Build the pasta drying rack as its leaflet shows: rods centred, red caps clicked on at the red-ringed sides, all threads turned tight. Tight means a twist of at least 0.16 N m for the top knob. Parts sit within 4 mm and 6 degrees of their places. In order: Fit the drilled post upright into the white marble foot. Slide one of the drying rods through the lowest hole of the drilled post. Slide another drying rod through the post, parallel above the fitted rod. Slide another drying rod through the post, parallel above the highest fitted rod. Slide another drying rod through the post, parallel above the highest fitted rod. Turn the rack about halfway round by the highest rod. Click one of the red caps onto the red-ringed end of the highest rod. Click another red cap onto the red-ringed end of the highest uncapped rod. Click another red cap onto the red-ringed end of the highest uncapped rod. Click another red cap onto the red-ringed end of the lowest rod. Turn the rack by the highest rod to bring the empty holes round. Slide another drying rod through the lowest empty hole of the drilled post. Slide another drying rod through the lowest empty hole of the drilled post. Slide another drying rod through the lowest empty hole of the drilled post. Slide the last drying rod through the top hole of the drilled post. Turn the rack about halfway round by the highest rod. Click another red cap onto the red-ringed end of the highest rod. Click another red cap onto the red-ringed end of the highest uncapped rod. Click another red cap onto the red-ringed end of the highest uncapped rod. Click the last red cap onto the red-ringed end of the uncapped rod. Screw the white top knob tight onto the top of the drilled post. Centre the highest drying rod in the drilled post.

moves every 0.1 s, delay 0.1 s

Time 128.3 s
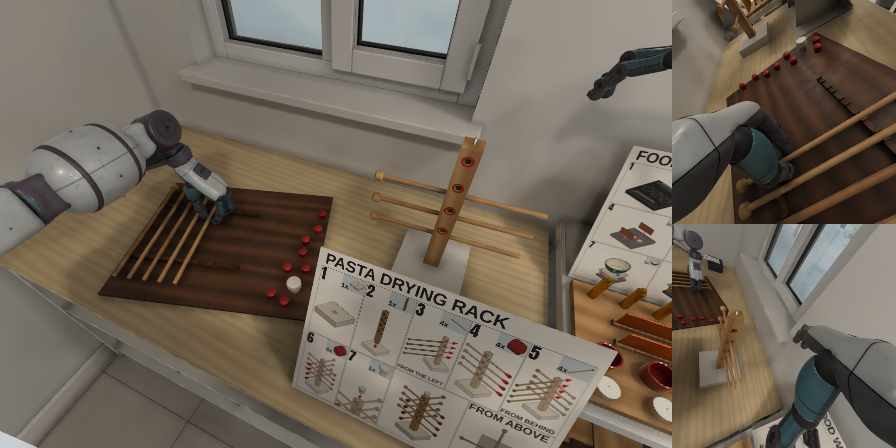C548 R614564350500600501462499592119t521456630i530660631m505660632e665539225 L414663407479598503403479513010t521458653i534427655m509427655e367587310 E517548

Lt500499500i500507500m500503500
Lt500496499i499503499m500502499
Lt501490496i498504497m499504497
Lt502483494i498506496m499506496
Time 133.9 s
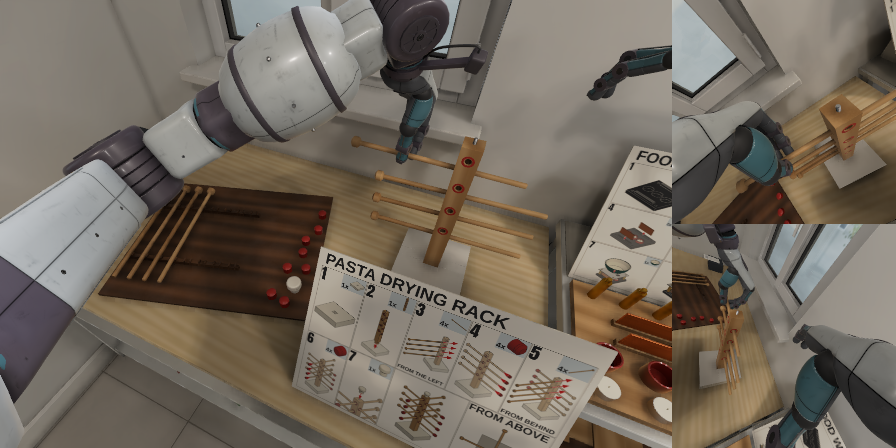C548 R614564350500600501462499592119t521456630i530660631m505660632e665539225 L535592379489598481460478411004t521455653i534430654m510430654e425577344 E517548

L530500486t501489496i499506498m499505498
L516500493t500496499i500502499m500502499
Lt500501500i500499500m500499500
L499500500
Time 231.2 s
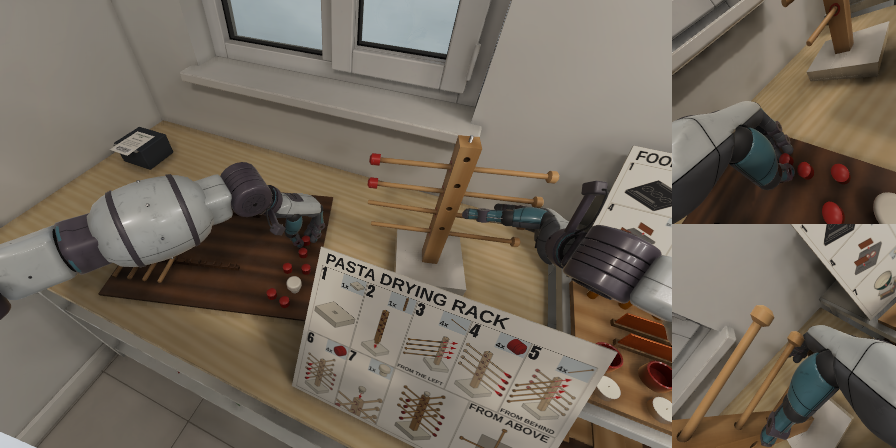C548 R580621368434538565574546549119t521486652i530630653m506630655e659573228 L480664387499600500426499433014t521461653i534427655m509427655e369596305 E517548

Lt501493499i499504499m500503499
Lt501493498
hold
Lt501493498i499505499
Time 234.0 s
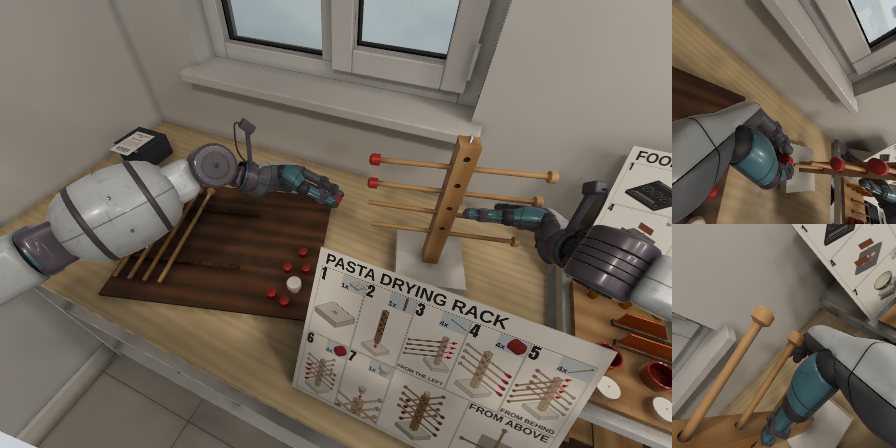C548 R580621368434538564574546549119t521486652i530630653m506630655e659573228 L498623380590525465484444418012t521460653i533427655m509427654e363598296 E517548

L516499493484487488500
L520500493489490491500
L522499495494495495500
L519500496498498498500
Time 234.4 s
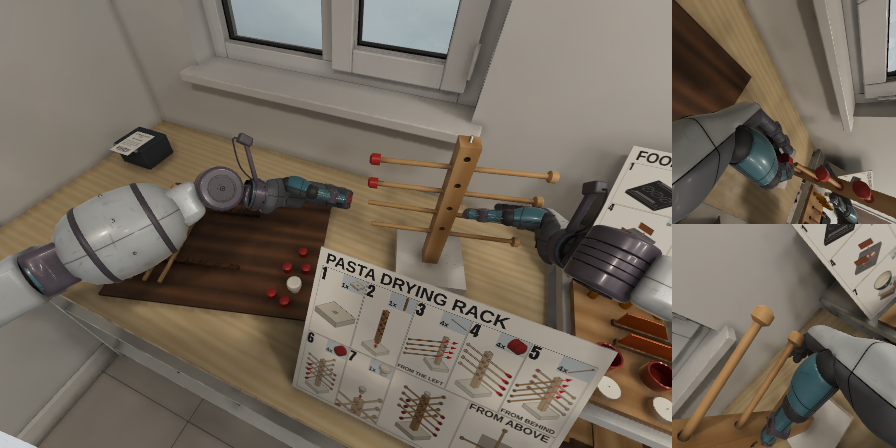C548 R580621368434538565574546549119t521486652i530630653m506630655e659573228 L505621379598502480487430430012t521460653i533427655m509427654e364602293 E517548

L512500499
hold
hold
hold
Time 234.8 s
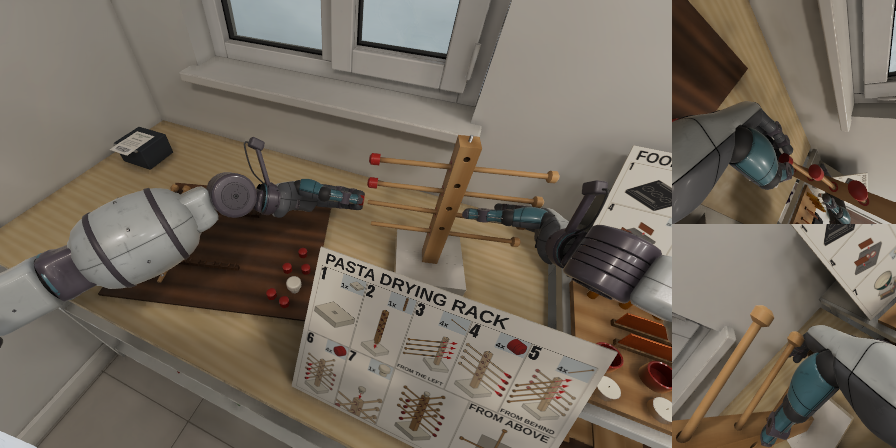C548 R580621368434538565574546549119t521486652i530630653m506630655e659573228 L510621378598500481487429431012t521460653i533427655m509427654e366605294 E517548

hold
Li499507498m500503499
hold
hold
hold
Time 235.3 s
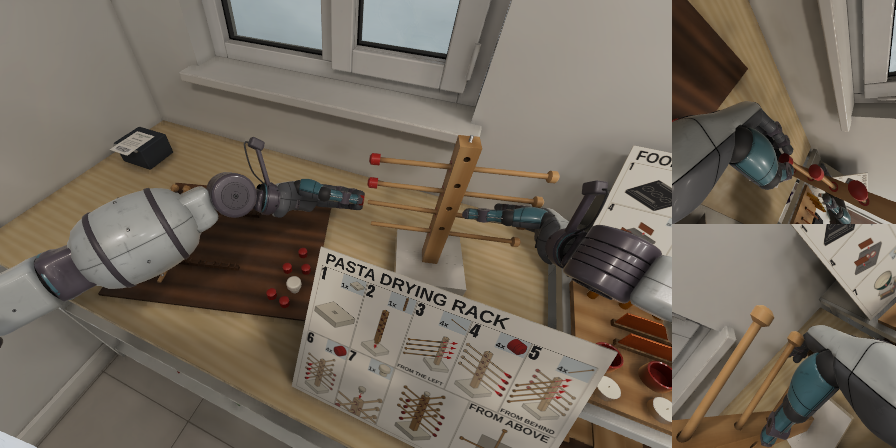C548 R580621368434538565574546549119t521486652i530630653m506630655e659573228 L510621378598500481487429431012t521460653i534427655m509427654e366605294 E517548

hold
hold
hold
hold
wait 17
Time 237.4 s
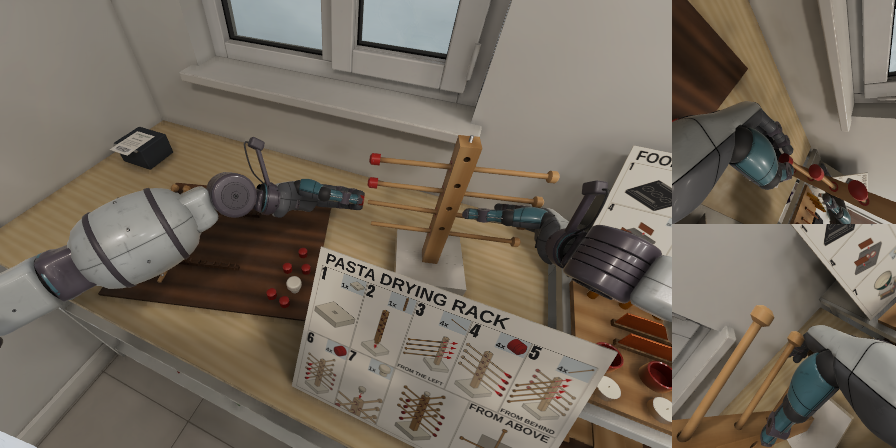C548 R580621368434538565574546549119t521486652i530630653m506630655e659573228 L510621378598500481487429431012t521460653i534427655m509427654e366605294 E517548

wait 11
Lt502492498i499507497
hold
hold
hold
hold
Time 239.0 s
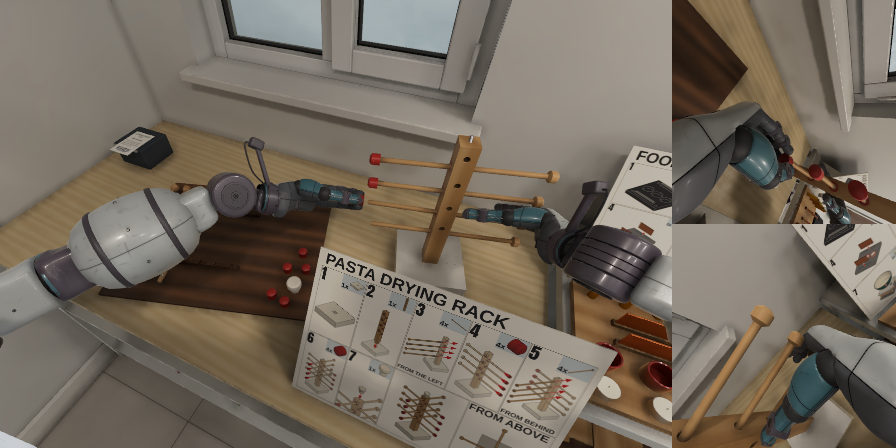C548 R580621368434538565574546549119t521486652i530630653m506630655e659573228 L510621378598500481487429431012t522460653i534428654m509427654e366605294 E517548

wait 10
R499500501500499500500 L504502500500499501500
R499500502 L508503500501497502500
R499500502500499500500 L511503499501497502500
L509503498500498500500
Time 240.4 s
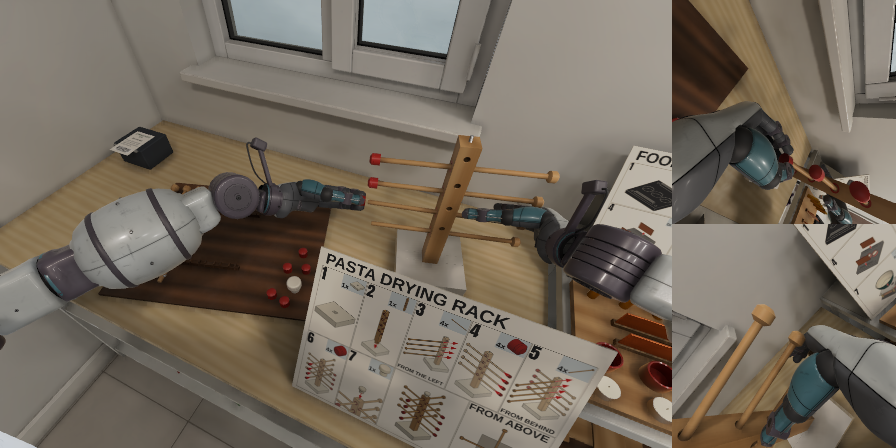C548 R580621369433538564574546550119t521486652i530630653m506630655e659573228 L511622378599501483489429430012t522460653i534428654m509427654e367605294 E517548

L507504497499499498500
L504505497499499497500
L502503498
L501501499
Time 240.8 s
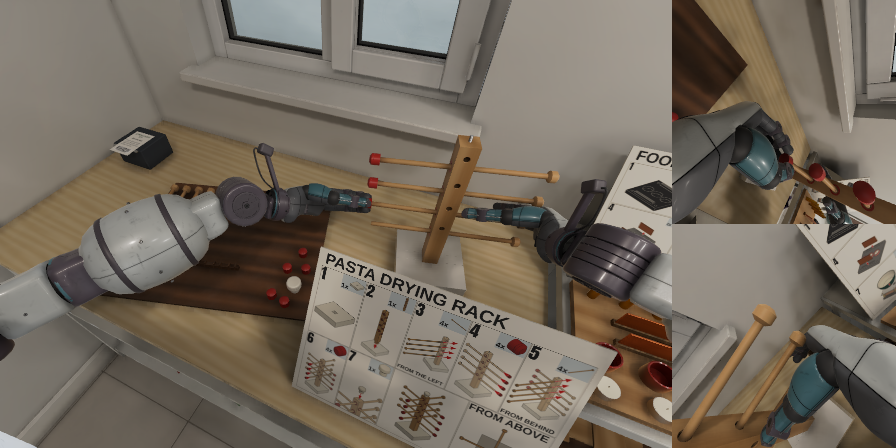C548 R580621369433538564574546550119t521486652i530630653m506630655e659573228 L514623377599500485489429430012t522460653i534428654m509427654e369608294 E517548

hold
hold
hold
hold
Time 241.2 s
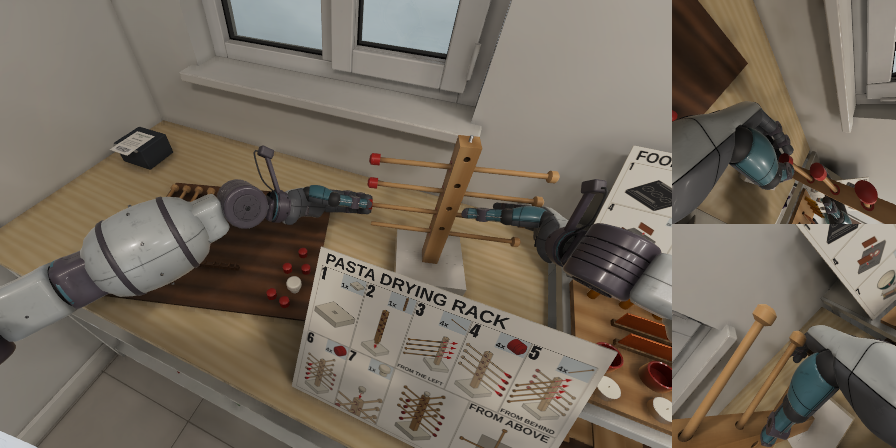C548 R580621369433538564574546550119t521486652i530630653m506630655e659573228 L515624377599499485489429431012t522460653i534428654m509427654e369608294 E517548

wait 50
Lt500495499i499504499m500502500
Lt500499500i500501500m500501500
Lt500501500i500499500m500499500
hold
Lt500501500i500499500m500498500
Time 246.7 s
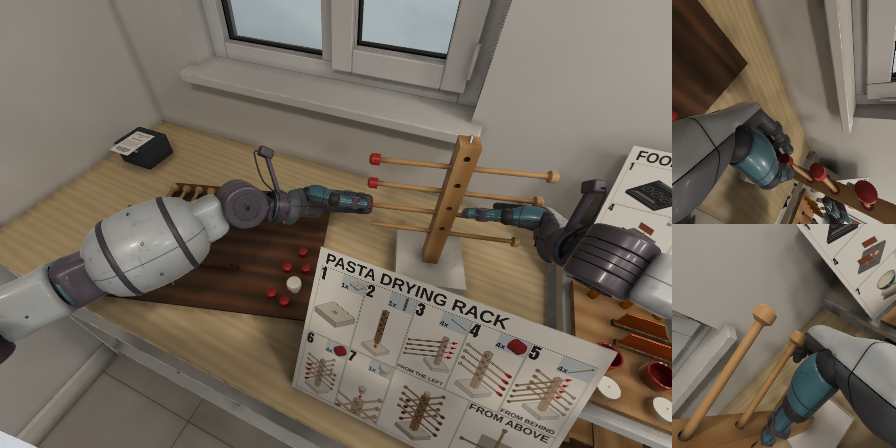C548 R580621369433538564574546550119t521486652i530630653m506630655e659573228 L515624377599499485489429431015t521462653i534427655m509426655e369608294 E517548

Li500499500m500498500
Lt500503500i500496500m500496500
hold
hold
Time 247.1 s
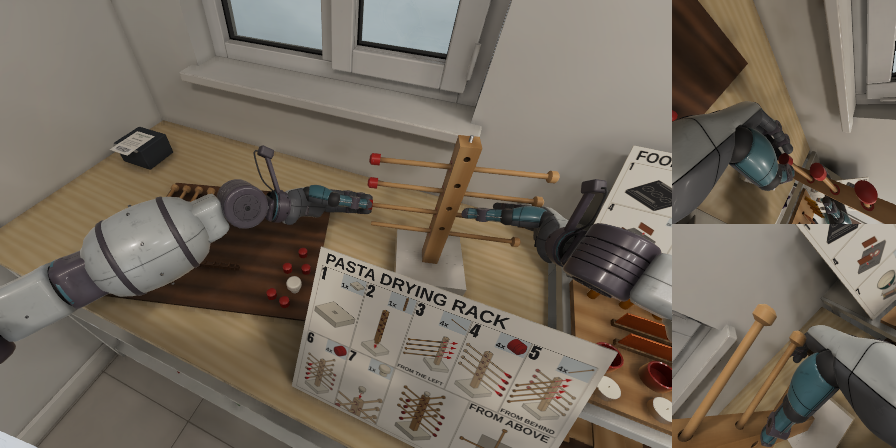C548 R580621369433538564574546550119t521486652i530630653m506630655e659573228 L515624377599499485489429431019t521463653i534424654m509423655e369608294 E517548

Lt501500500i500498500m500498500
L498500500t500499500
L493500501
L489500502i499499500e492491499
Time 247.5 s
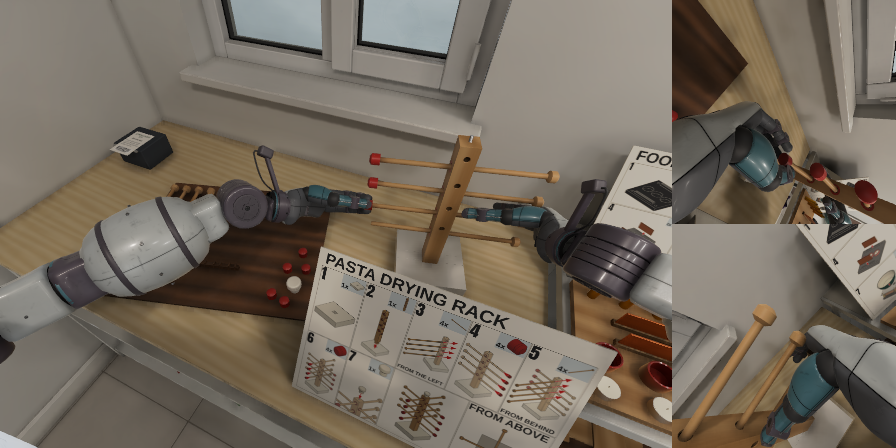C548 R580621369433538564574546550119t521486652i530630653m506630655e659573228 L514624377599499485489429431022t521464653i534421654m509421655e369608293 E517548

L488499502500501501500
L491498502501502502500
R500500500 L496498501
L500499500500501500500
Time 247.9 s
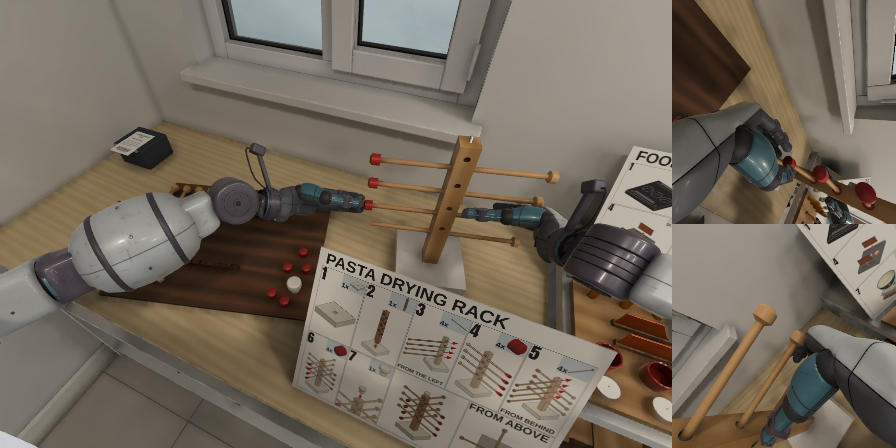C548 R580621369433538564574546550119t521486652i530630653m506630655e659573228 L510623378599501484489429430023t521464653i533421654m509421655e366605293 E517548

hold
Lt500497500i500502500m500504500
Lt500495500i500504500m500505500
Lt500495500i500504500m500506500
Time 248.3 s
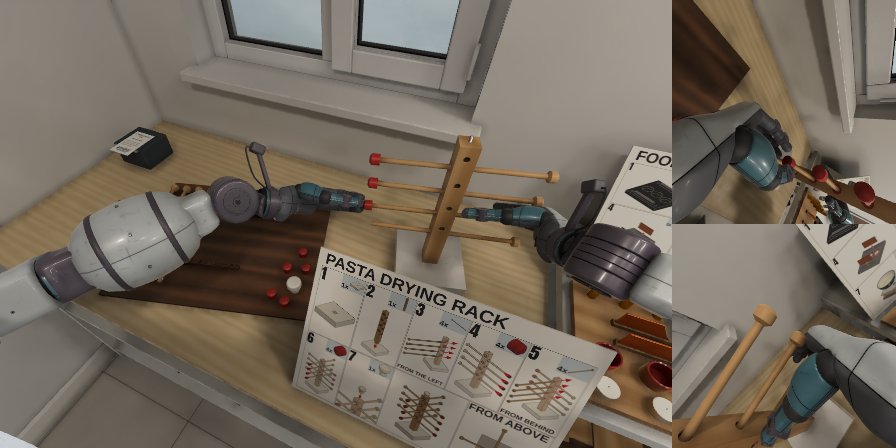C548 R580621369433538564574546550119t521486652i530630653m506630655e659573228 L510623377599500483489429430020t521463653i533421654m509422655e366604294 E517548

Lt500495500i500505500m500506500
Lt500496500i500505500m500506500
Lt500496500i500505500m500506500
Lt500496500i500505500m500506500
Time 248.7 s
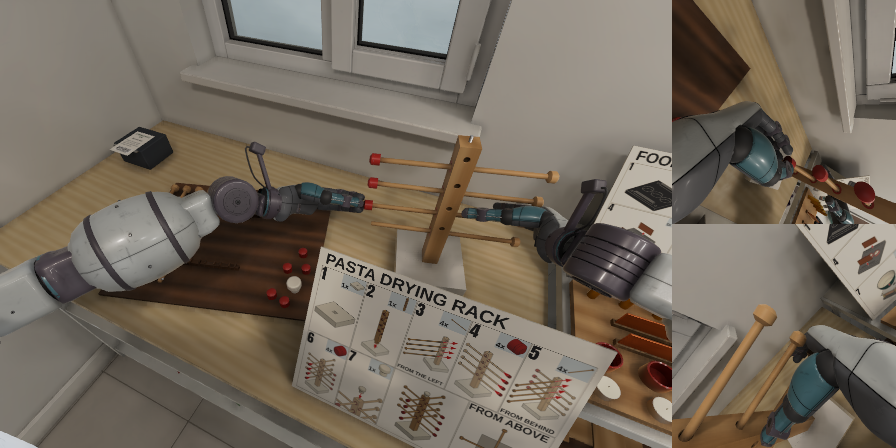C548 R580621369433538564574546550119t521486652i530630653m506630655e659573228 L510623377599501483489429430008t522457653i533427655m509430655e366604293 E517548

Lt500496500i500505500m500505500
Lt500496500i500505500
Lt500495500i500505500
Lt500497500i500502500m500501499
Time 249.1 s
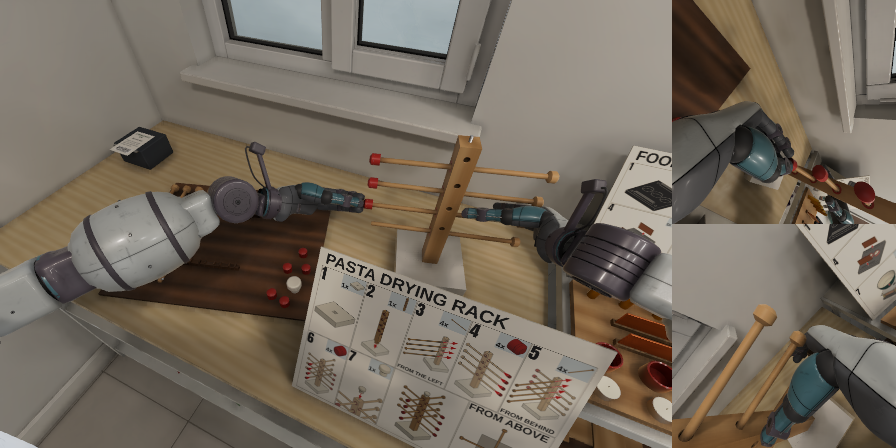C548 R580621369433538564574546550119t521486652i530630653m506630655e659573228 L510623377599501483489429430000t522452653i533433655m509435655e366604293 E517548

Lt500494498i499503499m500503498
Lt501484494i498508497m499508496
Lt503475490i497513495m499512494
Lt502480492i498510496m499509495
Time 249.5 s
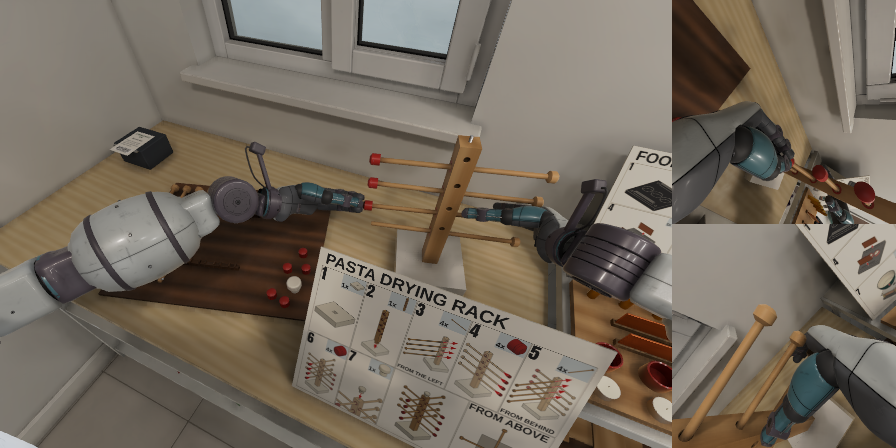C548 R580621369433538564574546550119t521486652i530630653m506630655e659573228 L510623377599501483489429430000t522448652i533436654m508437654e366604294 E517548

Lt501488495i499506497m500505497
Lt500496498i500503499m500502499
Lt500501500i501500500m500499501
Lt500501500
Lm499499500
hold
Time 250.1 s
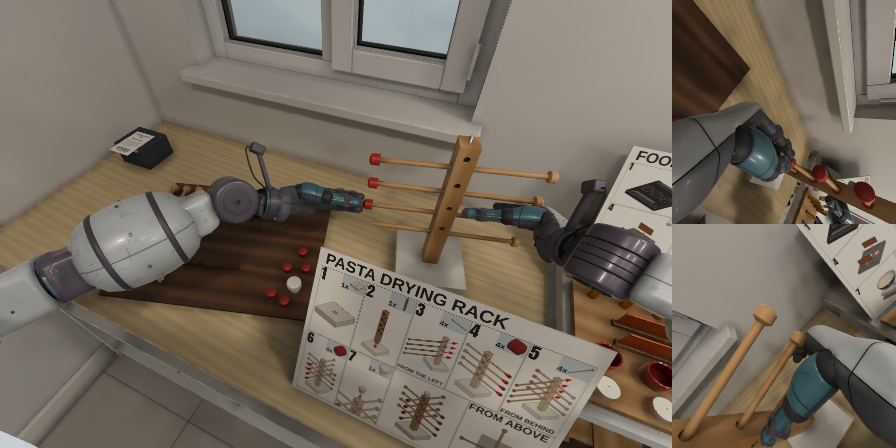C548 R580621369433538564574546550119t521486652i530630653m506630655e659573228 L510623377599501483489429430000t522449652i534436654m508437654e366604294 E517548

Li499500500
hold
Lt500499500i499501500
Lt500498500m501501500
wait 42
L501500500
L503501501
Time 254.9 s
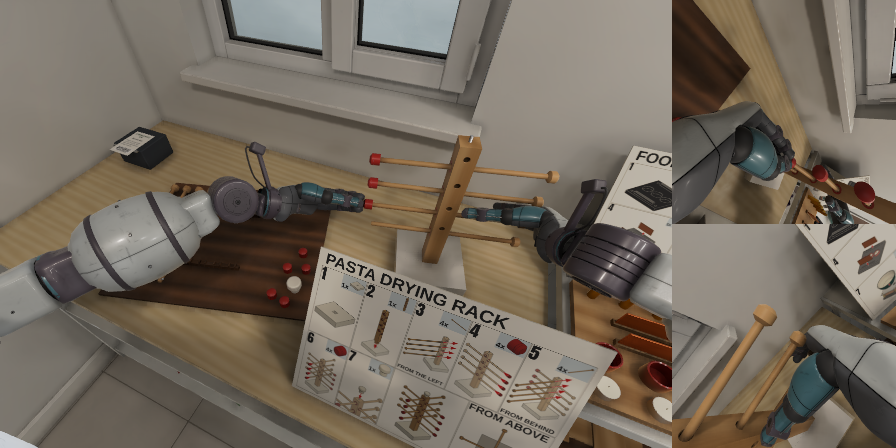C548 R580621369433538564574546550119t521486652i530630653m506630655e659573228 L510623377599501483489429430000t522449653i534435655m509437654e366604294 E517548

L504501500
L505501499
R498500500 L506500498
R495500501 L508500498i500501499
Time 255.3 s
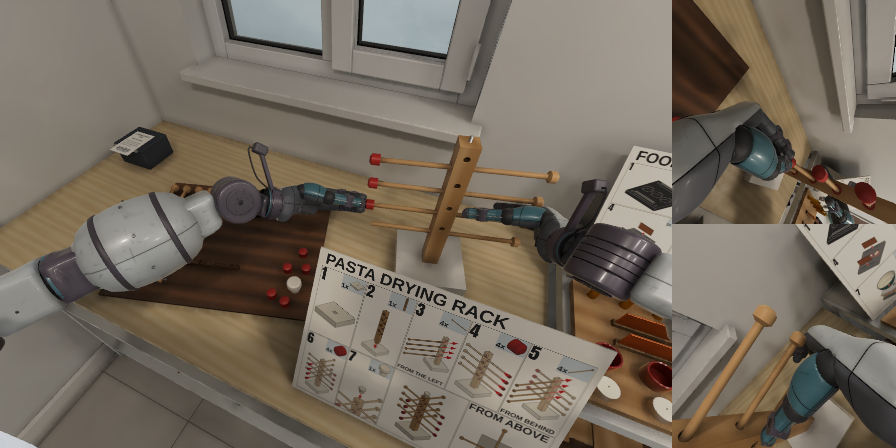C548 R580621369433538564574546550119t521486652i530630653m506631655e659573228 L512624377599501483489429430000t522449653i534436655m509437654e367605294 E517548

R492500501m500499500 L509499497
R489500502 L510499497
R487500502m500496501 L512499496t500493498i499503499m500503500
R485500502 L514500495t500495499i499502500m500502501
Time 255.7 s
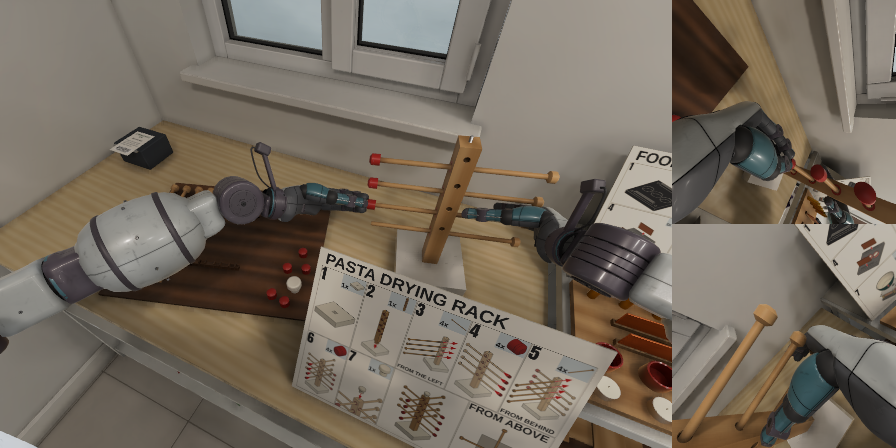C548 R580621369434539564574545550119t521486652i530630653m506635653e659573228 L513623378599501484489429430000t522450653i534436654m509439652e368606294 E517548

Rm500493502 Lt500495498m500501501
R485499502m500491503
Rm500489503
Rm501488504
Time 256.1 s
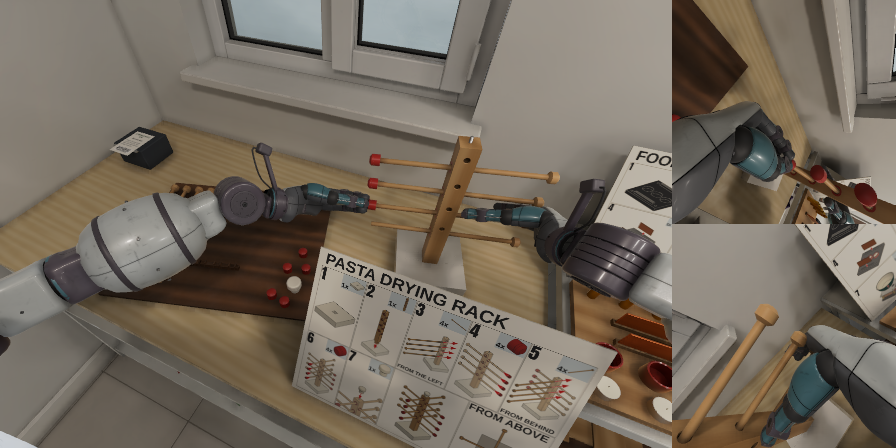C548 R580621369434539564574545550119t521486652i530630653m505636652e659573228 L513624377599501484490429430000t522451653i533438654m508442652e368606294 E517548

Rm501487504
hold
Rm501488503
Rm501488503
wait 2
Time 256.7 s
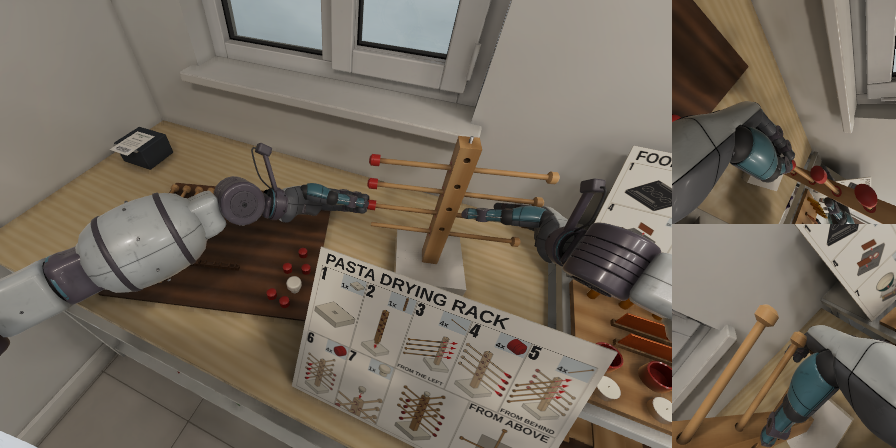C548 R580621369434539564574545550119t521486652i530630653m506631654e659573228 L513624377599501484490429430000t522451653i533438654m508442652e368606294 E517548

R487500502m500490503 L511499495
R491500502m500490503 L508499496
R494500501 L504499497
R497500501 L501499499
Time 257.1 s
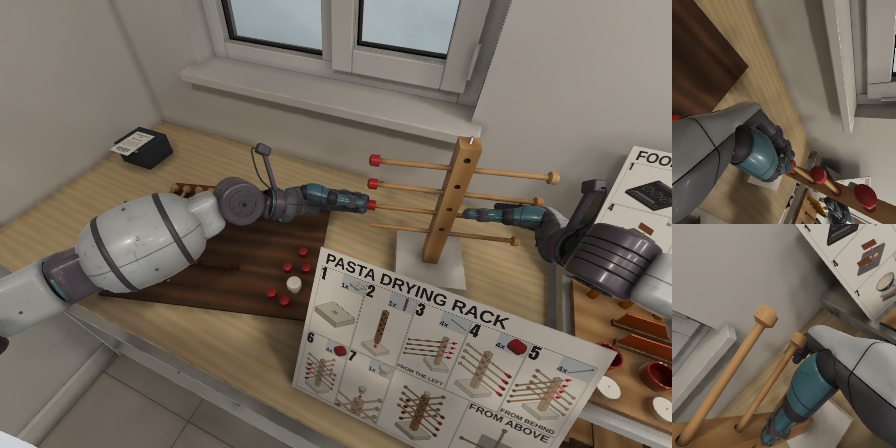C548 R581621369433539564574545550119t521486652i530630653m506627655e659573228 L513624377599501484489429430000t522451653i533437654m508441652e368606294 E517548

R502500500m500496501 L498500500
R507500499m500499500 L496500500
R508500498m500502500 L495500501t500494499i499502499m500499500
Rm500506499 Lt500493498m500500499
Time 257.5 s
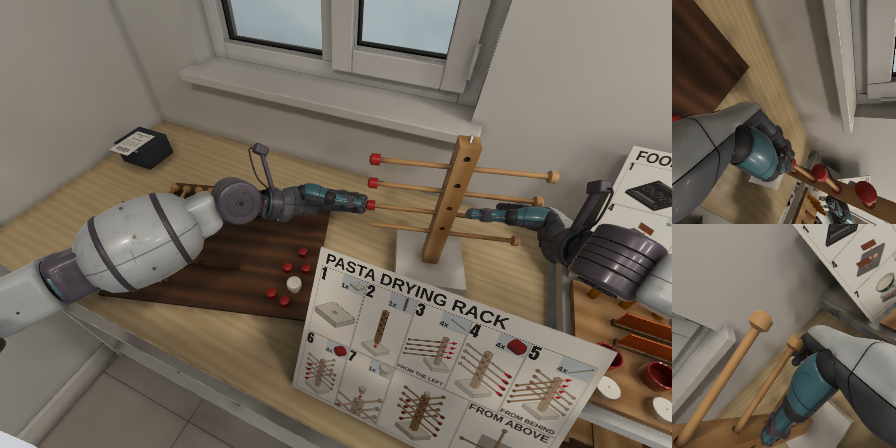C548 R582621368433538564573546550119t521486652i530630653m506622657e660573227 L512623377599501483489429430000t522450653i533436655m509439654e367605294 E517548

R501500500m500507498 Lt500492498i499503499
Rm500506498 Lt500492497i500504498
L500500500t500491497i499504498m500503499
Lt500491497i499505498m499503498
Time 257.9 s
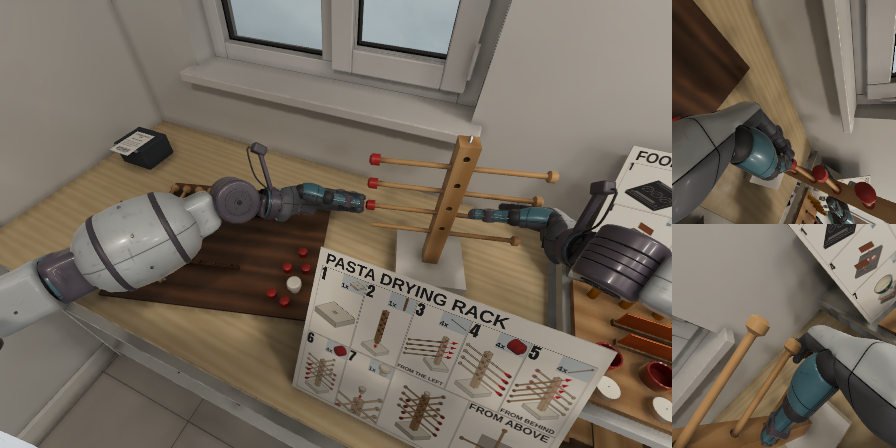C548 R583621368433538564574546550119t521486652i530630653m506629655e660573226 L511623377599501483489429430000t522448653i534436654m509438654e367605293 E517548

hold
Lt500498500i500501500m499500500
Lt500499500m500499501
Lt500500499
Lt500499499
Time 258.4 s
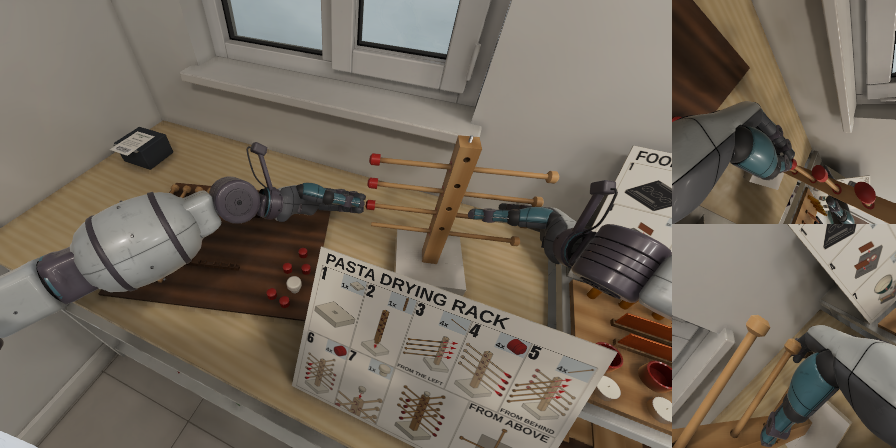C548 R583621368433538564574546550119t521486652i530630653m506630655e660573226 L511623377599501483489429430000t522449653i534436655m508437654e367605293 E517548

Lt500498499
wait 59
R508500498 L487500502501500502500t500499500i500501500
R515502497e504492492 L475500504503502505500t500504500i500495500m501494500
R514510497e503496493 L472498504507505512500t499511501i502486502m501487501
R506520498e499505498 L479498502512508519500t499513500i502484501m501485500
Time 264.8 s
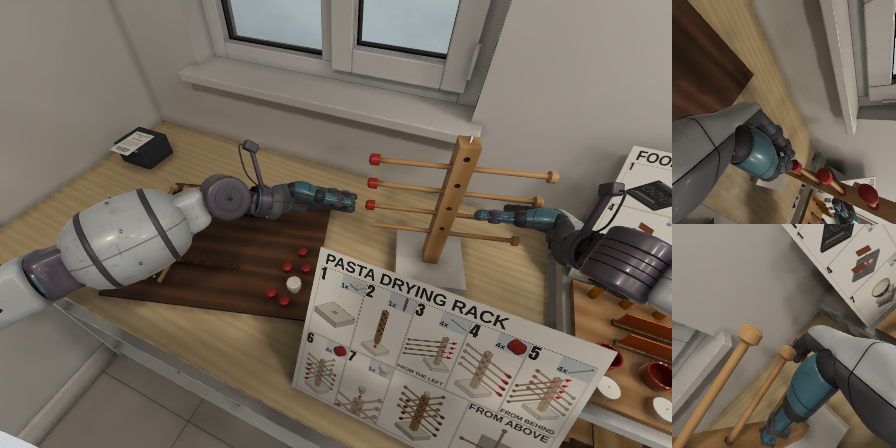C548 R587622368433538564574546550119t521486652i530630653m506630655e660571224 L505624378598505482491430429000t522451653i534434655m509434654e364602293 E517548

R501527500 L484499502514510524500i500490499
R500527501e494518499 L486501502515511525500
R499525500e493522497 L487503501515511525500
R498521499e493521497 L487505499515511525500i499499500
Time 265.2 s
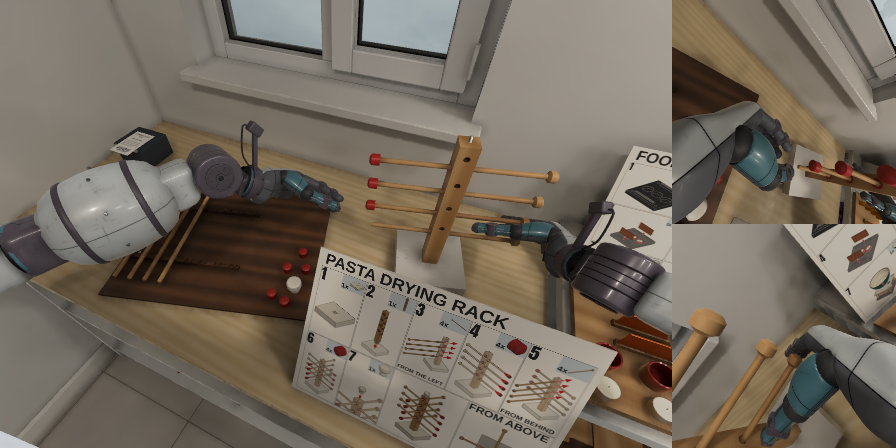C548 R587632367433538564573546550119t521486652i530630653m506630655e659575224 L497625378588540474500444417020t521462653i534421654m510422654e360593297 E517548

R494513500e494516500 L487507499515511526500
R491504502e495512502 L487509500516511526500
R490501503e495512502 L489513499515511525500
R489500502e495512502 L489517498515511525500
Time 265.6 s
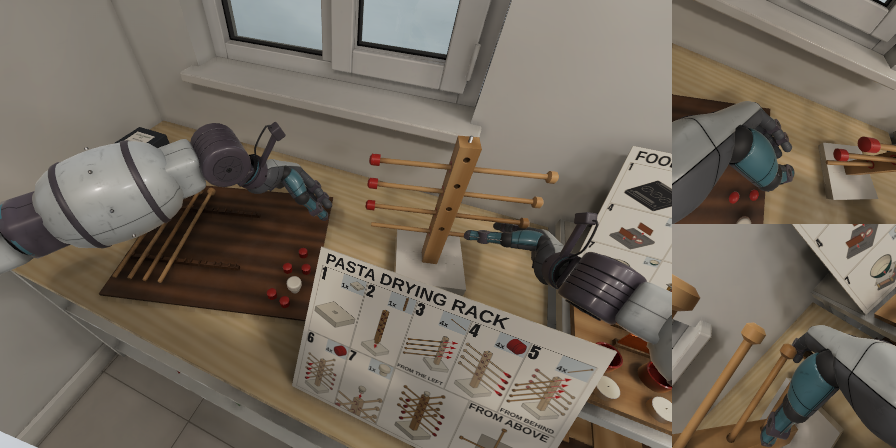C548 R585636368433538564574546550119t521486652i530630653m506630655e657582224 L491630378564573474503464407021t521463653i533421654m510421654e361587303 E517548

R489500502 L490518498515511525500
R490499501 L490521497515511526500
R494500501 L490524497515510526500
L490527496515510525500
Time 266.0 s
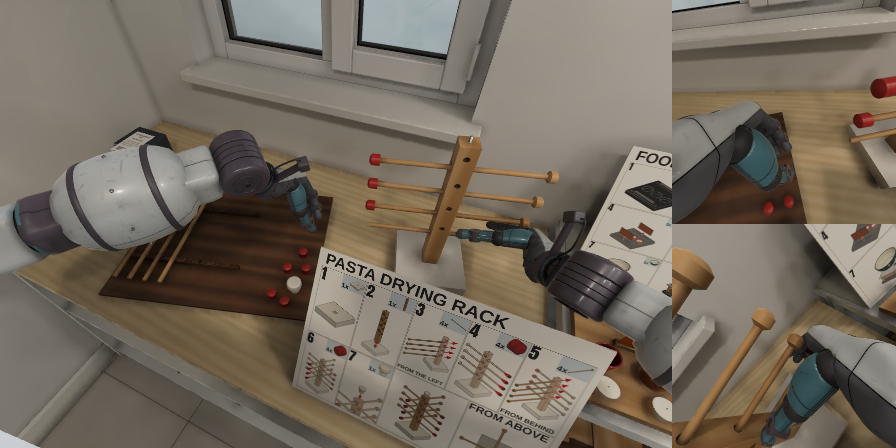C548 R581636369433538564574546550119t521486652i530630653m506630655e655586225 L485639378531594484498484401021t521463653i533421654m510421654e364586306 E517548

L491530497514510522500
L493531497511508519500e509509504
L496529498507505512500
L498522499
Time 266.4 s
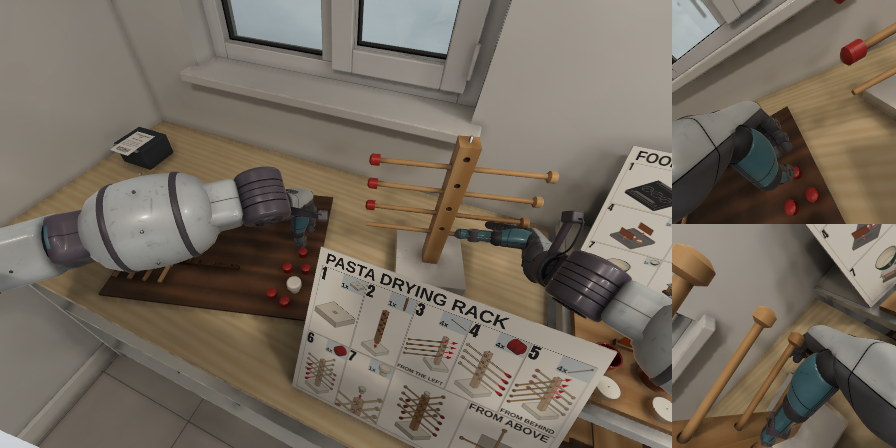C548 R581636369433538564574546550119t521486652i530630653m506630655e655586225 L480650377502600500488500401021t521463653i533421654m510421654e368590308 E517548

L499514499
hold
hold
hold
hold
